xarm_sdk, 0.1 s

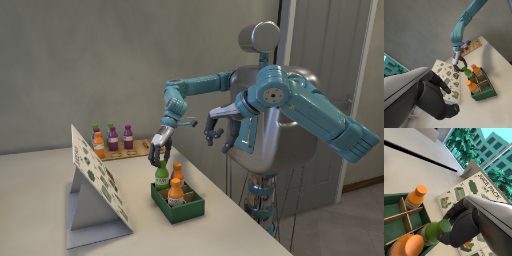R 509 73 1006, 1 -1 -100, 82 57 0, 24, tips 15 26 124, 21 66 125, 4 63 125. L 431 377 1170, 10 -17 -98, -49 85 -20, 17, tips 15 -24 124, 15 -70 125, 6 -43 74. Base. Camera 738 991 1408, -34 -90 -27, -94 35 2
right.set_servo_cartesian([508.7, 73.4, 1005.7, 179.8, 0.7, 124.6])
right.set_gripper_position(211)
right.move_thumb(14.5, 25.5, 124.2)
right.move_index(21.3, 65.7, 125.4)
right.move_middle(3.9, 63.0, 125.3)
left.set_servo_cartesian([431.0, 377.4, 1170.4, -168.6, 0.0, -149.9])
left.set_gripper_position(153)
left.move_thumb(15.2, -24.1, 124.1)
left.move_index(15.0, -69.7, 125.3)
left.move_middle(6.1, -43.2, 73.8)
base.move(0.0, 0.0, 0.0)

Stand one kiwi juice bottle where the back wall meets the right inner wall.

right.set_servo_cartesian([508.5, 73.3, 987.9, 179.7, 0.7, 124.6])
right.set_gripper_position(79)
right.move_thumb(16.0, 42.2, 119.7)
right.move_index(20.4, 53.4, 121.5)
right.move_middle(4.4, 58.6, 123.4)
left.set_servo_cartesian([430.8, 377.4, 1170.5, -168.6, 0.0, -149.9])
left.move_thumb(15.1, -24.4, 124.1)
left.move_index(14.8, -69.6, 125.2)
left.move_middle(5.9, -43.6, 73.8)
base.move(0.0, 0.3, 0.0)
